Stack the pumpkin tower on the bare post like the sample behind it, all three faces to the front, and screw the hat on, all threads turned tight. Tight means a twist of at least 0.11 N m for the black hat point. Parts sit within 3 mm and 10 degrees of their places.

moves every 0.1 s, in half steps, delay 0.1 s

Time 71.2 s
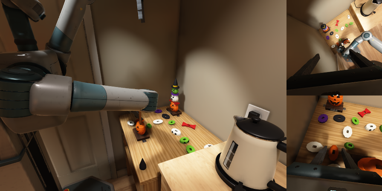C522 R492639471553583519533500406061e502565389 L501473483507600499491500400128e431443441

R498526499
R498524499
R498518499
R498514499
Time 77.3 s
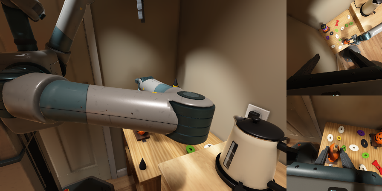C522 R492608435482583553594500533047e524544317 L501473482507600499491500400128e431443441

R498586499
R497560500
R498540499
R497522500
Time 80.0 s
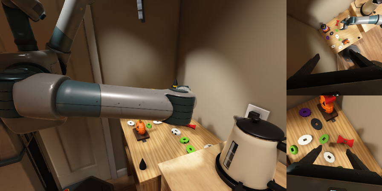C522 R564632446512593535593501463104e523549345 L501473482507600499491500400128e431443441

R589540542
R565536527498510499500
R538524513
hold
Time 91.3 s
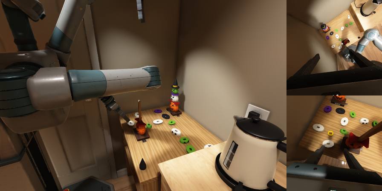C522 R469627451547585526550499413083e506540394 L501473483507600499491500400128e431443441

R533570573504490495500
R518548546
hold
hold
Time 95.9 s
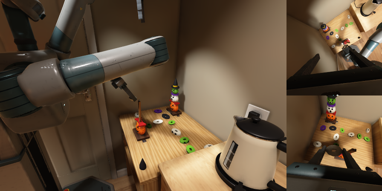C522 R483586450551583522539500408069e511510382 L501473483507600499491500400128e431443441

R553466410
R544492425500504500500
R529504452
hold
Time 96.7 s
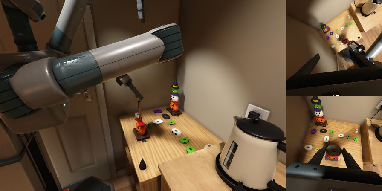C522 R494579433553583519533500406069e517505363 L501473483507600499491500400128e431443441

R498508499
R498518499
R498524499
R497526500
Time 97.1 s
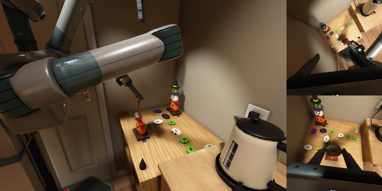C522 R494580433553583518533500406069e518506363 L501473483507600499491500400128e431443441

R497524500
R496524499
R498530499
R498544499
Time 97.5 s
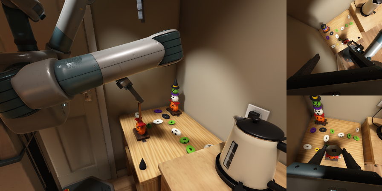C522 R494584433553583518533500406069e518509364 L501473483507600499491500400128e431443441

R498572499e507554510
R498598499e505570516
R498622499e504590518
R498630499e504596515
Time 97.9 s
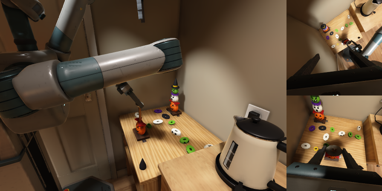C522 R494594433553583518533500406070e519516366 L501473483507600499491500400128e431443441

R497622498500500500500e502594514
R497602498e500576510
R497576498 Le507504508
R496552499
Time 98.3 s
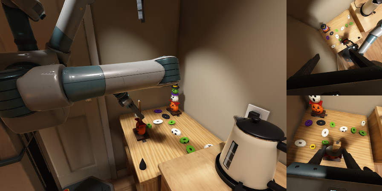C522 R494613433553583518533500405069e519530369 L501473483507600499491500400128e431443441

R496528499
R496512499500500500510
R497504498500500500509
hold
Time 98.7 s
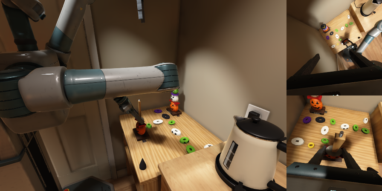C522 R494620433553583518533500405078e519534370 L501473483507600499491500400128e431443441

hold
hold
hold
R504470505498492503500
R509442512498478506500
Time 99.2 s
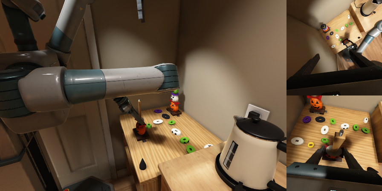C522 R494620433553583518533500405078e519535370 L501473483507600499491500400128e431443441

R519420524493454512500
R526418535490432517500e522404404
R535426547487418520500e516404402
R540436553486412519507e506402419
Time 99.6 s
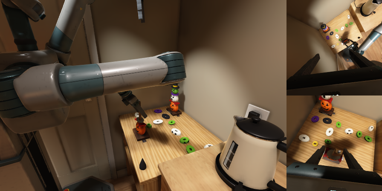C522 R497609437542587526555499416078e521525361 L501473483507600499491500400128e431443441

R544450558484414518500e497402445
R544462561484416515500e491426476
R546474562485418514500e492460497
R546488565486418509500
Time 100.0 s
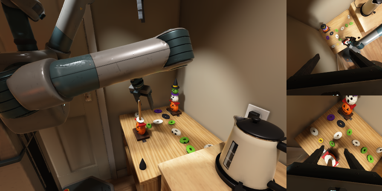C522 R504602445520593531586499449085e522509352 L501473482507600499491500400128e431443441

R547504563485418506500
R550528563485414504500
R552552564484410501500
R555582564492426501500
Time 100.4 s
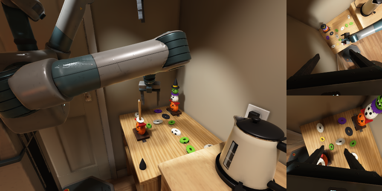C522 R512604455503596527600500491085e521511356 L501473482507600499491500400128e431443441

R555610564500448500500
R553632553507472500500
R547644541513488500500
R537636521511496498500
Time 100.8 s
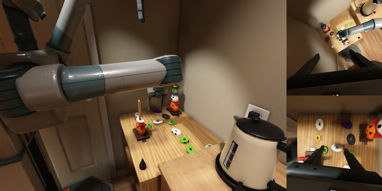C522 R521620465494596526598501519085e520527365 L501473483507600499491500400128e431443441

R523618502
R512580494
R505544494504500498500
hold
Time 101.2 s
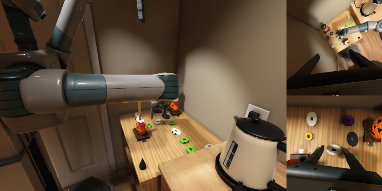C522 R525638466493595529598501520085e519542367 L501473483507600499491500400128e431442440

R500506497
hold
hold
hold
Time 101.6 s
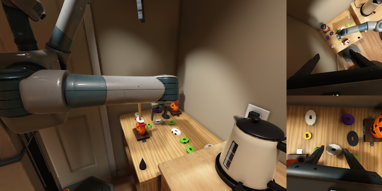C522 R525639466494595530598500520085e519544367 L501473483507600499491500400128e431443441

hold
hold
R497496500
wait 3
R496512499
R496526499e494516511
R497538498
R498536499
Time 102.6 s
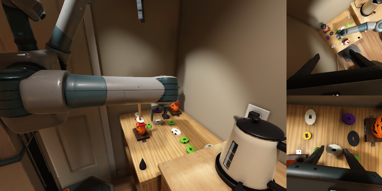C522 R525642466494595530598500520085e519545367 L501473483507600499491500400128e431443441

R498528499
R498518499
R498510499
hold
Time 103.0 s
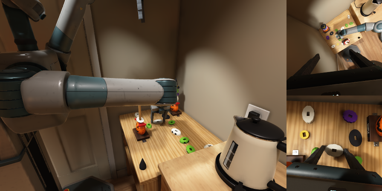C522 R525646466494595530598500520085e518548368 L501473483507600499491500400128e431443441

hold
hold
R498498499500500500485
hold
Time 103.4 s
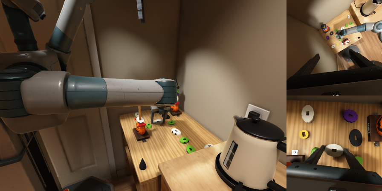C522 R525647466494595530598500520085e518548368 L501473483507600499491500400128e431443441

hold
hold
hold
R498498499500500500504
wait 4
R495466496500496500500
R494432495500488500500
R490392487500468500500
